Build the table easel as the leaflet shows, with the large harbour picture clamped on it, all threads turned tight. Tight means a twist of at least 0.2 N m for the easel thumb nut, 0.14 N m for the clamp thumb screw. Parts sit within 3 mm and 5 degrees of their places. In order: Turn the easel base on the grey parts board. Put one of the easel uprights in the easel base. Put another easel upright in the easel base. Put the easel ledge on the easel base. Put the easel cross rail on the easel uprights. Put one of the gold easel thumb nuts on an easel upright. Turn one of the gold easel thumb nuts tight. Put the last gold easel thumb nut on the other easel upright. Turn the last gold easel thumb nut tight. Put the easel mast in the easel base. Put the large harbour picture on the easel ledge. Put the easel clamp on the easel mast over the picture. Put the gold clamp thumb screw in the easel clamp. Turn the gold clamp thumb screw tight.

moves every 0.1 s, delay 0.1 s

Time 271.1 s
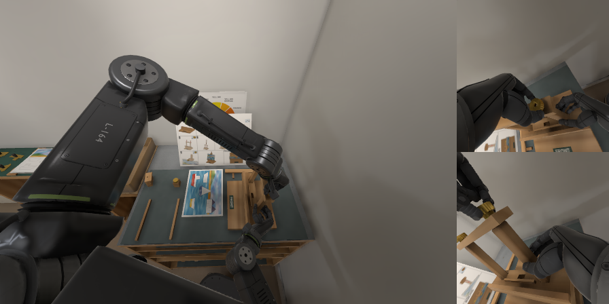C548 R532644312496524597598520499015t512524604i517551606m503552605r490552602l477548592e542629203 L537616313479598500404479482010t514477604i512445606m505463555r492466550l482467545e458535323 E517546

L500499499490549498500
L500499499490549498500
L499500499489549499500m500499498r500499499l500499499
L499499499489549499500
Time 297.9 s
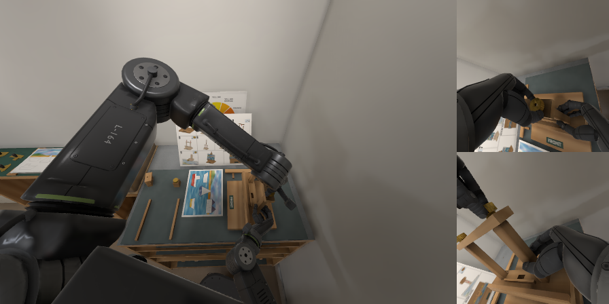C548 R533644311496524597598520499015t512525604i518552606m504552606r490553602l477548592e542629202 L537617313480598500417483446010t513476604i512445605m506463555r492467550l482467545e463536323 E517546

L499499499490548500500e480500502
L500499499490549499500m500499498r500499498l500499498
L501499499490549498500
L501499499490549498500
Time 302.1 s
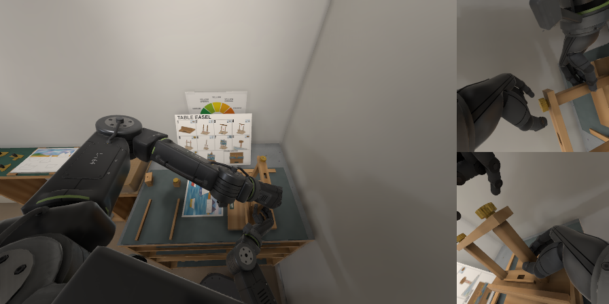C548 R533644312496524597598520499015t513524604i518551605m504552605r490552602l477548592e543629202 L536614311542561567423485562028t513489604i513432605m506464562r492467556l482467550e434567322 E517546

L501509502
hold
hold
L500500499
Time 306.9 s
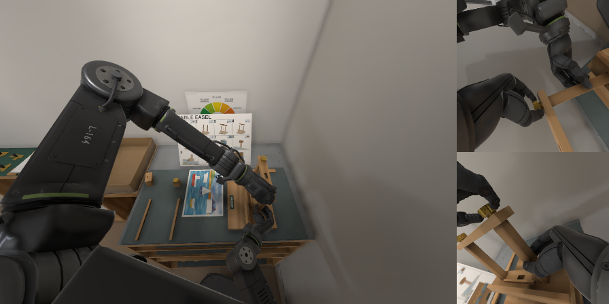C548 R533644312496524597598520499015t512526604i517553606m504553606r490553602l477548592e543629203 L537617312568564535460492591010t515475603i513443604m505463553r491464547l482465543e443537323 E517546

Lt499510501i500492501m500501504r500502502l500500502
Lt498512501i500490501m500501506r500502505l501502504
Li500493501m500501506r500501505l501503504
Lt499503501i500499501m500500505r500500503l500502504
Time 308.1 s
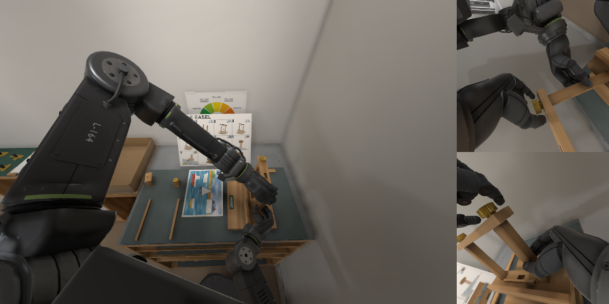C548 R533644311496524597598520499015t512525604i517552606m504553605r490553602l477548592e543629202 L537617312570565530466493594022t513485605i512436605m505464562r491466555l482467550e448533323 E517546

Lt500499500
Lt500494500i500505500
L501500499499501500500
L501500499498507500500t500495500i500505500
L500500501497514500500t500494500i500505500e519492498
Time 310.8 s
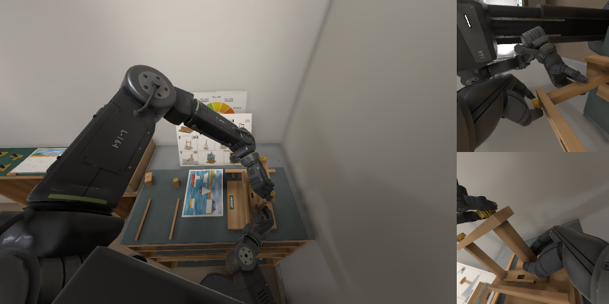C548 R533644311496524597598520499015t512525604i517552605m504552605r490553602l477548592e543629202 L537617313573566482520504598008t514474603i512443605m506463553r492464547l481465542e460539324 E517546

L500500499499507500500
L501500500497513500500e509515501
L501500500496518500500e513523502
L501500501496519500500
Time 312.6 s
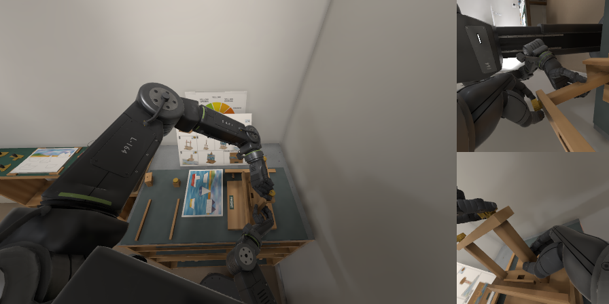C548 R533644311496524597598520499015t512524604i517551605m504552605r490553602l477548592e543629202 L537618313570565471533507594014t514478604i512440606m506463553r492464547l481465542e458548325 E517546

L498498496505476500500t499513500i500494500m500501506r500502505l500501503
L499498495505475500500t499507500m500501506r500501504l501502505
L499499495505475499500t499501500m500500505
L500499495505475499500i501500500r500500502l500500502
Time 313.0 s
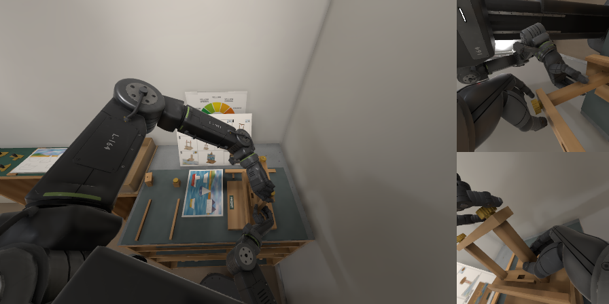C548 R533644311496524597598520499015t512525604i517551605m504552605r490553602l477548592e543629202 L537617312575566493508502600029t513490604i512433606m506464560r492466551l482467547e449544325 E517546

L500499495505476500500l500500501
L500499496504477500500r500500502l500500501
L500499497503483500500l501501502
Lr500500502l500500501
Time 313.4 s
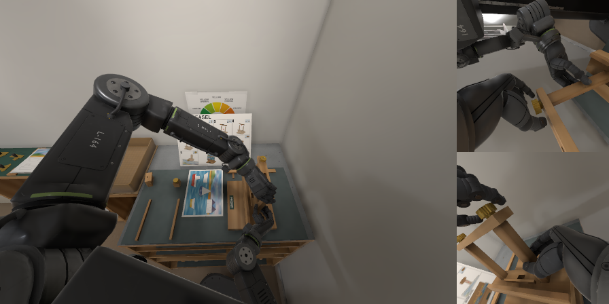C548 R533644312496524597598520499015t512525604i517552605m504552605r490553602l477548592e543629202 L537617312573566518480496598027t512489604i513433606m506464562r492466553l482467549e443543324 E517546

Lr500500502l500500501
hold
hold
hold
L499499498t500495501i500505500
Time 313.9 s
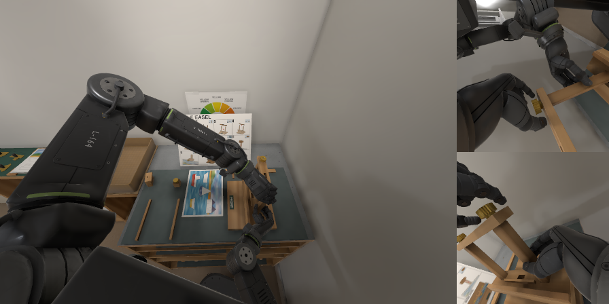C548 R533644311496524597598520499015t512525604i517552605m504552605r490553602l477548592e543629202 L537617312573566521476496597027t512489604i513433606m506464562r492466555l482467550e442543324 E517546

L499499498500501500500
L499499499499507500500t500495500i500505500
L499499501498514500500t500495500i500506500
L500499502496519500500t500495500i500506500
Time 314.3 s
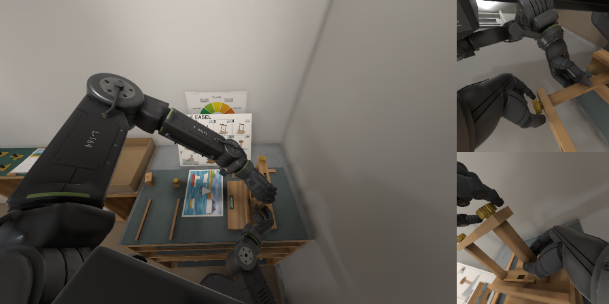C548 R533644312496524597598520499015t512525604i517552605m504552605r490553602l477548592e543629202 L537617312574566516482497598019t513483605i513439606m506464562r492466555l482467550e443543324 E517546

L500499502496522500500t500495500i500506500
L500500502495523500500t500495500i500506500
L500500502496522500500t500494500i500507500
L500500501497516500500t500491497i501510497
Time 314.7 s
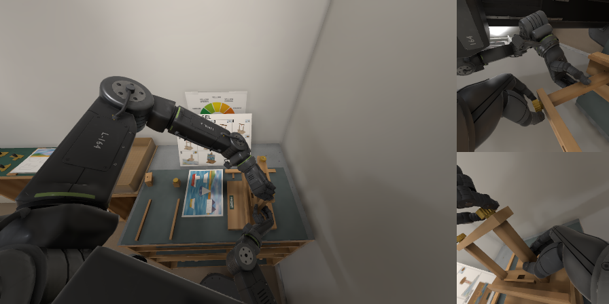C548 R533644311496524597598520499015t512525604i517552605m504552605r490553602l477548592e543629202 L537617312575566495505501600012t513479605i513444606m506464562r492466555l482467550e448545325 E517546

Lt502475491i504525489m500500498r500500498l501500498
L500499499t505462480i508537477m500500497
Lt505460478i507539475r500500497
Lt505459477m500500497l501500498
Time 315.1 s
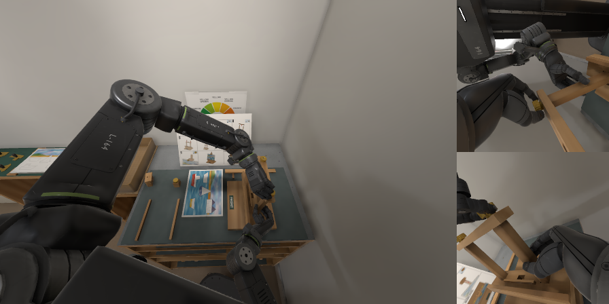C548 R533644311496524597598520499015t512525604i517552605m504552605r490553602l477548592e543629202 L537617313574566488513503599009t513477604i514447605m506464559r492466553l482467548e450546325 E517546

Lt505460478m500500497r500500498
L501499499500501500500r500500498l500500498
L501499499499506500500m500500497r500500498l500500498
L501499500498511500500
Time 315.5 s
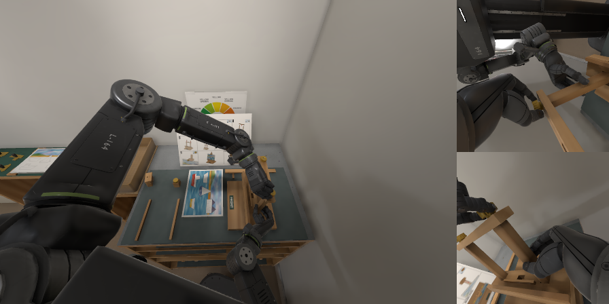C548 R533644311496524597598520499015t512525604i517552605m504552605r490553602l477548592e543629202 L537617313574566487515503599008t513476604i513446605m506464556r492466551l483467546e451546325 E517546

L501499500497515500500m500500498r500500498l500499498
L501500500497516500500
L501500499498512500500m500499498r500499498
hold
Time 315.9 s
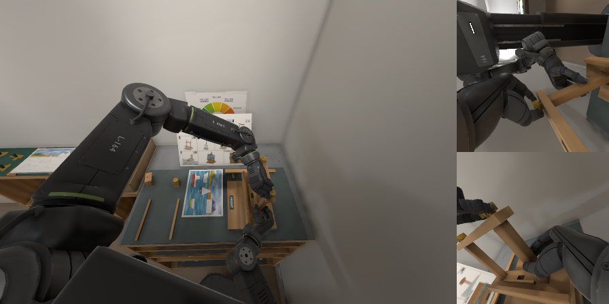C548 R533644311496524597598520499015t512525604i517552605m504552605r490553602l477548592e543629202 L537617313571565474529506595008t514475604i513446605m506463554r492466549l482466544e456548325 E517546

L501500498499503500500
Lt504463479i509539475r499499499l500499499
hold
hold
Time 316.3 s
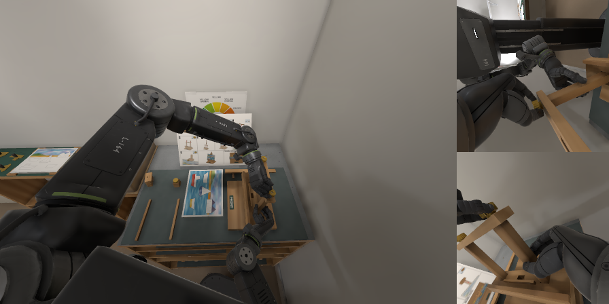C548 R533644311496524597598520499015t512525604i517552605m504552605r490553602l477548592e543629202 L537617313571565472531506595008t514475604i512445605m506463553r491465547l482465543e457549325 E517546

Lt502471487i507532484
Lt500490497i502512497
Lt500501500i500499500
L501500497500499500500t500501500i500499500
L501500496501493500500t500501500i500498500
L500500495503486500500t500501500i500498500
L499499495504480500500t500505500i500495500m500500502r500500501l500500501
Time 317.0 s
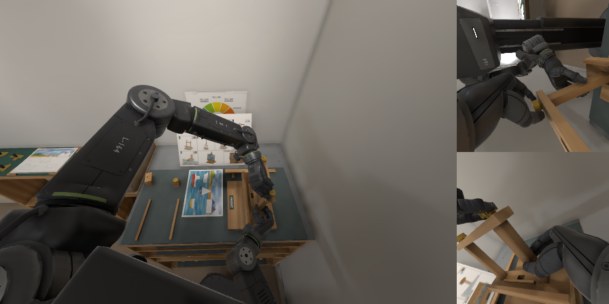C548 R533644311496524597598520499015t512525604i517552605m504552605r490553602l477548592e543629202 L537617313572565475528506596014t514479604i512442606m506463553r491465547l482465543e455548325 E517546

Rt501521493i501486495m499494498r500499500 L499499496505477500500t499510500i500491500m500501505l501502502
L499499496505476500500t499510500i500494500m500500505r500501505l500502504
L500499496505475500500t499505500m499500505r500501503l500501503
Rt501521492i498488496m500495498r501498500 L500499496505475500500m499500505
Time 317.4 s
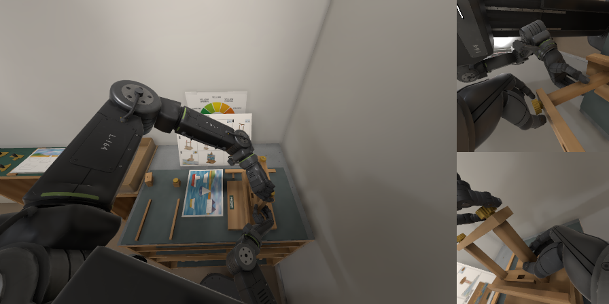C548 R533644311496524597598520499015t512524604i519551606m503552605r490553602l477548592e543629202 L537617312575566496505501600026t513488604i512435606m506463557r491466551l482467546e447545325 E517546

L500499496504477500500t500499500r500500502l500500501
L500499497503483500500l501500501
Ri499486495r500497499 Lt500499500l501500501
L500499498r500500502l500500501
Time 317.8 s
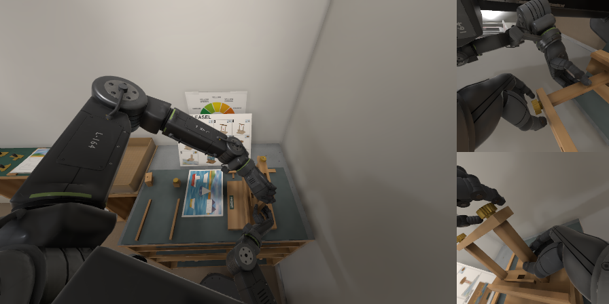C548 R533644312496524597598520499015t512525604i518552606m503553606r490553603l477548592e543629202 L537617312573566517481496598026t513488604i512435606m505463562r491466553l482467548e442544324 E517546

Ll500500501
Lr500500502l500500501
Ll500500501
Lt500497500i500504500m500500501l501500502
Lt500495500i500506500
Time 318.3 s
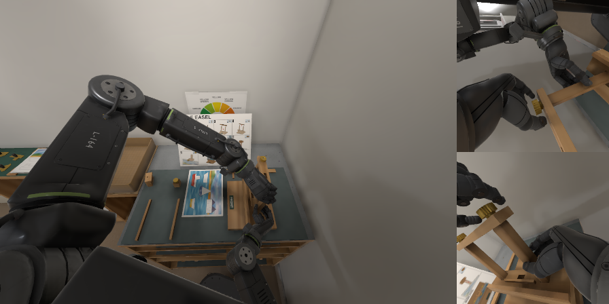C548 R533644311496524597598520499015t512525604i518552606m503553605r490553603l477548592e543629202 L537617312573566518480496598025t513487604i512435606m505463562r491466555l482467549e442543324 E517546

L501500500t500495500i500506500
Lt500496500i500507500
Lt500496500i500507499
Li500507499
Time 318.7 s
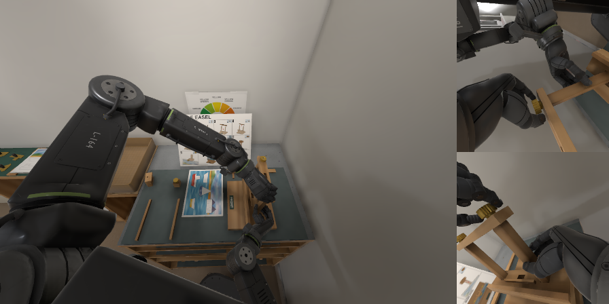C548 R533644311496524597598520499015t512525604i518552606m503553605r490553603l477548592e543629202 L537617312573566518480496598017t513482604i513442606m505464562r491466555l482467550e442544324 E517546

Lt500496500i500501500
Lt499496500
L500499499t499496500
Lt500493499i501510498l500500499
Lt502478492i504526490m500500498r500500498l500500498
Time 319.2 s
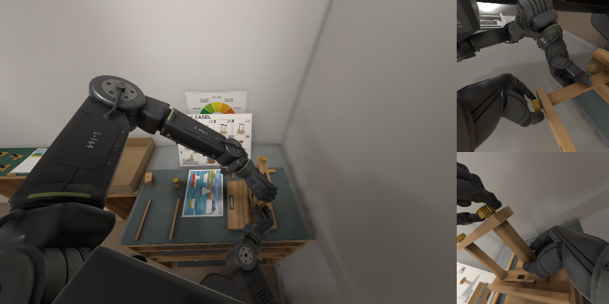C548 R533644311496524597598520499015t512525604i518552606m503553605r490553603l477548592e543629202 L537617312573566518480496598012t513478605i513443606m505464562r491466555l482467550e442544324 E517546

Lt505465482i508537479m500500497
L500500499500501500500t505461478i507539475r500500498l501500498
L499500500499506500500t505461478i506539475m500500497r500500498l501500498
L499499500498512500500r500500498
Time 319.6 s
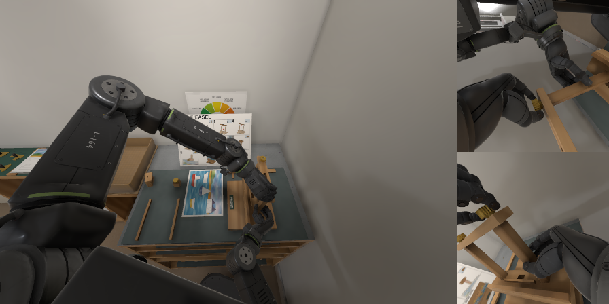C548 R533644311496524597598520499015t512525604i518552606m503553605r490553603l477548592e543629202 L537617313573566517481497598009t513476604i513445605m505463559r492466553l483467548e442544324 E517546

L500499501497517500500t506462479m500500497r500500498l500500498
L500499501496520500500r500500498l500500498
L500499501496521500500
L500500500496521500500t504464480i509541474m500500498r500500498l500500498e522505502
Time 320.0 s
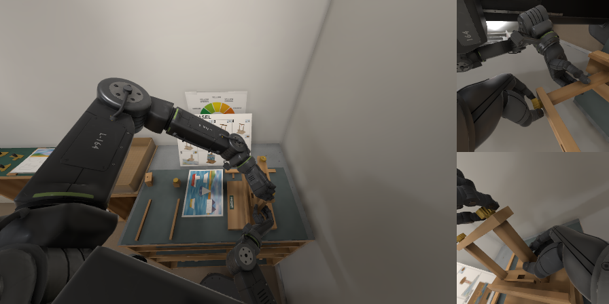C548 R533644311496524597598520499015t512525604i518552606m503552605r490553603l477548592e543629202 L537617313575566500500500600008t514475604i513444605m505463556r492466551l482467545e446546325 E517546

L500500500497515500500
L500500499498509500500
Lm500499498r500499498l500499499
hold
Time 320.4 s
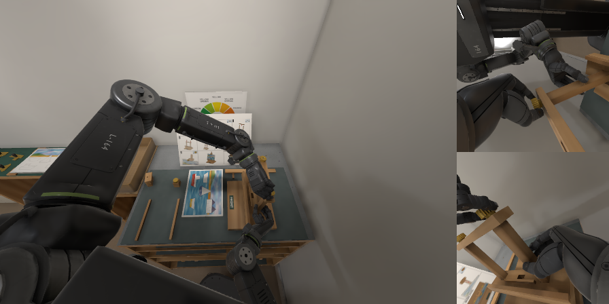C548 R533644311496524597598520499015t512525604i518552606m503552605r490553603l477548592e543629202 L537617313575566489513503599008t514474603i512444605m505463554r492466549l482467544e450546325 E517546

hold
hold
L500499498499506500500
L500499499498510500500
L501500500497514500500
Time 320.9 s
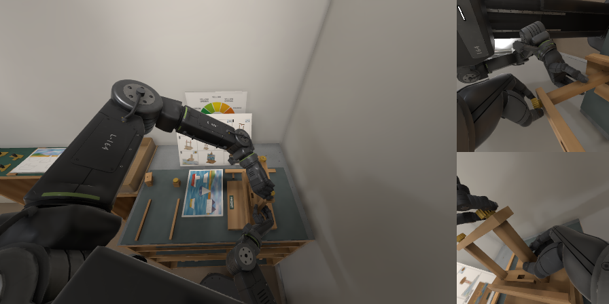C548 R533644311496524597598520499015t512525604i518552606m503552605r490553603l477548592e543629202 L537617313574566487515503599008t514474603i512444605m505462553r492465548l482466543e452547325 E517546

L501500500496515500500
L501500499497512500500t503465481i510542473m500500499r500499499l500499499
hold
Lt502466482i510543473
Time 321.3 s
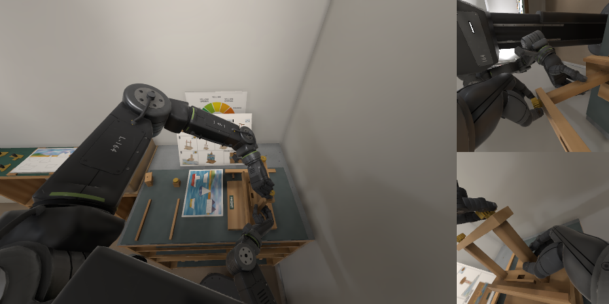C548 R533644311496524597598520499015t512524604i518551606m503552605r490553603l477548592e543629202 L537617313572565475528506596008t515474603i512443605m505462553r492465547l482465543e456549325 E517546

hold
hold
L500499498499506500500
L500500499498511500500
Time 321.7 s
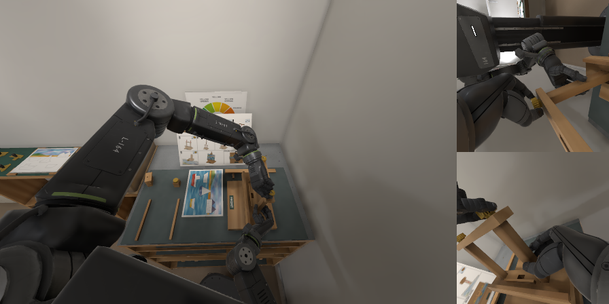C548 R533644311496524597598520499015t512524604i518551606m503552605r490553603l477548592e543629202 L537617313571565473530506595008t515474603i512443605m505462552r492464547l482465542e457549325 E517546

L500500499497516501500
L501500499496517501500
L501500499497513501500
hold
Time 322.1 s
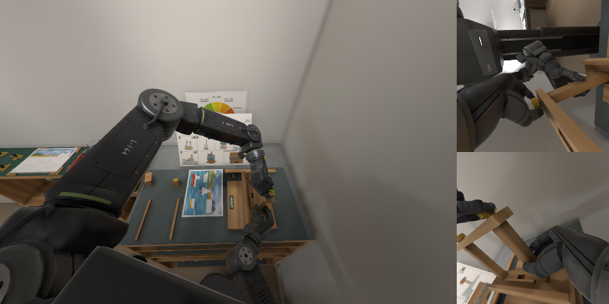C548 R533644311496524597598520499015t512524604i518551606m503552605r490552603l477548592e543629202 L537617313566564461544509589008t515473603i512443605m505462552r492464547l482465542e463552325 E517546

L500499498499504500500t501467482i510544472
L499499497
Rt502521493m501495498
hold
Lt500474489i507536483
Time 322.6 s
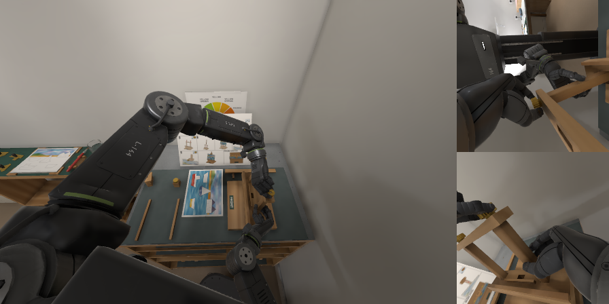C548 R533644311496524597598520499015t512524604i518551606m503552605r490552603l477548592e543629202 L537617313565564459547509588008t515473603i512443606m505462552r492464547l482465542e464552324 E517546

Lt499491498i502513497
Lt500501500i500499500
hold
L500500498t500500499i500498499
Lt500500499i500498500
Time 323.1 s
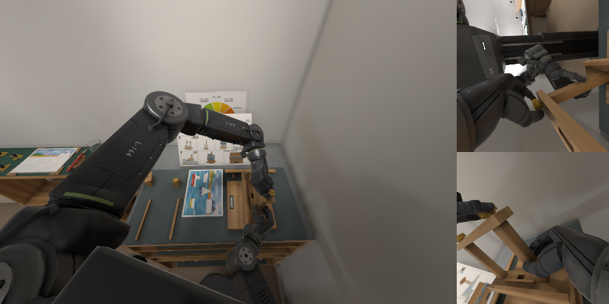C548 R533644311496524597598520499015t512524604i518551606m503552605r490552603l477548592e543629202 L537617313565564458547509588012t515477603i512441606m505462552r492464547l482465542e464552325 E517546

Lt499505500i500495500m500500502r500501501l500500501
Lt499513501i501490500m500500505r500502503l501502502
Lt498514501i500493500m500502506r500501505l500501503
Lt498509501m500501506r500501504l501502504
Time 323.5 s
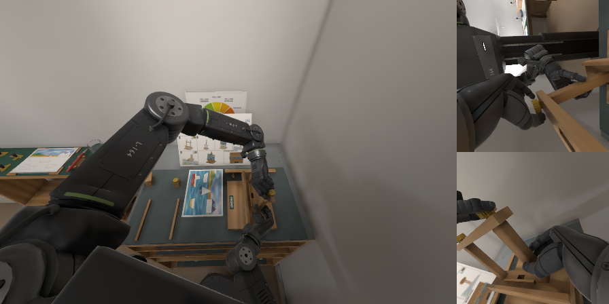C548 R533644311496524597598520499015t512524604i518551606m503552605r490552603l477548592e543629202 L537617313564564458547510587027t514487604i512432606m505463557r492466550l482467544e464552325 E517546

Lt499502501m500500505l500501505
Lr500500502
Lm500500502r500500502
Lt500499500m500500501
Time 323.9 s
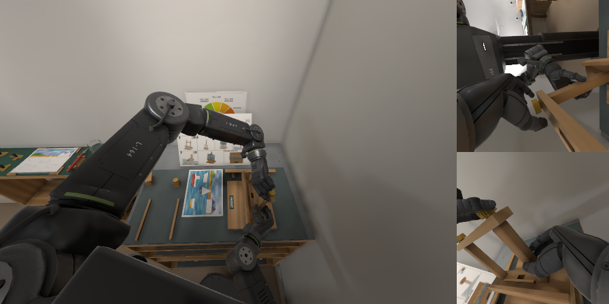C548 R533644311496524597598520499015t512524604i518551606m503552605r490552603l477548592e543629202 L537617313564564458547510588029t513489605i512432606m505464562r492466554l482468549e464552325 E517546

Lr500500502l500500501
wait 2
L497487502
L495475505500499500500
Rt503521492i499486494 L493469511501494500500
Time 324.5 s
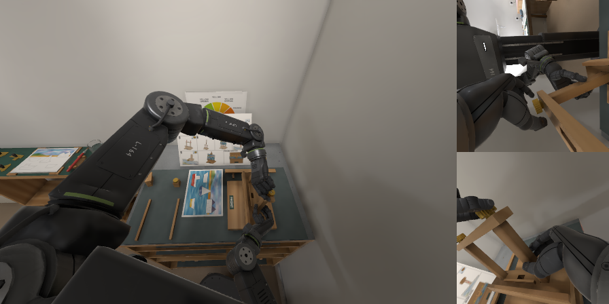C548 R533644311496524597598520499015t512524604i518551606m503552605r490552603l477548592e543629202 L537615314564564458547510588029t513489605i512432606m505463562r492466555l482468550e463551325 E517546

L494473515502488500500
L495482519504482500500
L496490521505478500500e475485500
L498495522505476500500
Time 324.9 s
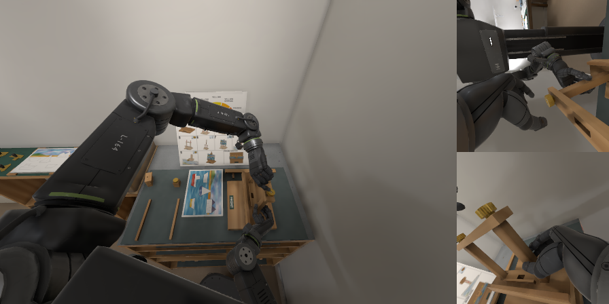C548 R533644311496524597598520499015t513524604i519551605m503552605r490552603l477548592e543629202 L535608319570565471533507594029t513489605i512432606m505463562r492466555l482468550e456545325 E517546

L498498522505474500500
L499499522505474500500
L499499522506474500500
L499498522506474500500
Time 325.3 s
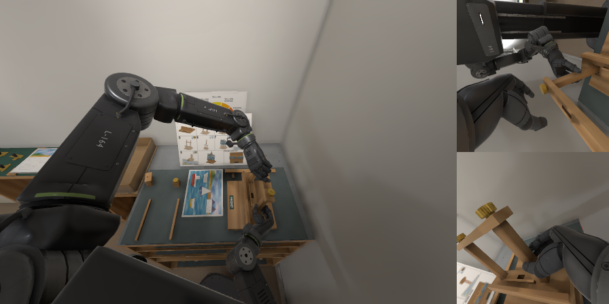C548 R533644311496524597598520499015t513524604i519551605m503552605r490552603l477548592e543629202 L535608328575566498503501600029t513489605i512432606m505463562r492466555l482468550e448542324 E517546

L499498522506474501500
L500498522506474501500
L500499522506474500500
L500499522506474500500
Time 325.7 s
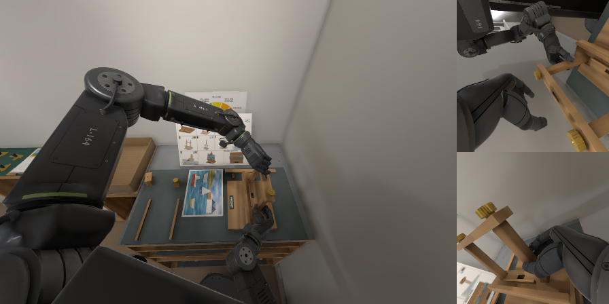C548 R533644311496524597598520499015t513524604i519551605m503552605r490552603l477548592e543629202 L535607336572567519478495598029t513489605i512432606m505463562r492466555l482468550e442539323 E517546

L500499522505474500500
L501499522505474500500
L501500521505476500500
L502507518504481500500
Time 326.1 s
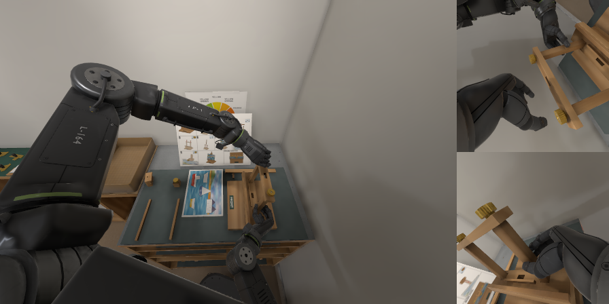C548 R533644311496524597598520499015t513524604i519551605m503552605r490552603l477548592e543629202 L535607344564565542453490587029t513489605i512432606m505463562r492466555l482468550e439537322 E517546

L503515515503487500500
L504520510
L504520507501496500500
L504518505
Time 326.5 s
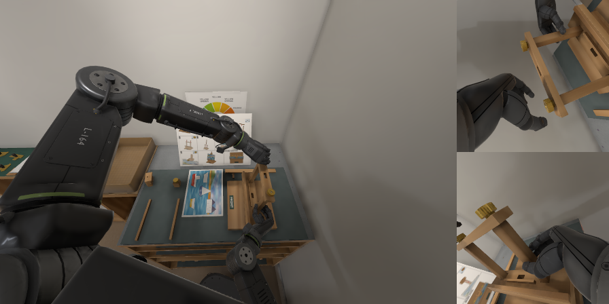C548 R533644311496524597598520499015t513524604i519551605m503552605r490552603l477548592e543629202 L536613348558564550443488581029t513489605i512432606m505463562r492466555l482468550e441540323 E517546

L503516504
L502512502501500500500
hold
hold
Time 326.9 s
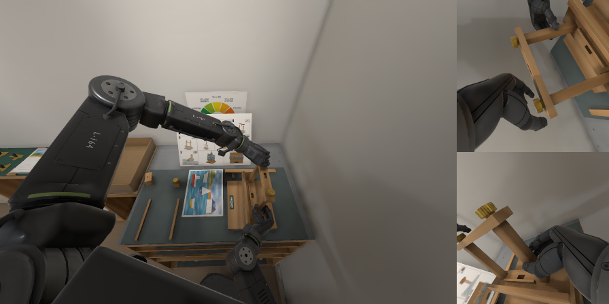C548 R533644311496524597598520499015t513524604i519551605m503552605r490552603l477548592e543629202 L537617350558564551442488581029t513489605i512432606m505463562r492466555l482468550e442544324 E517546

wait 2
Lt500495500i501505500
L501500499
Lt500495500i500505500
Lt500495500i500506500
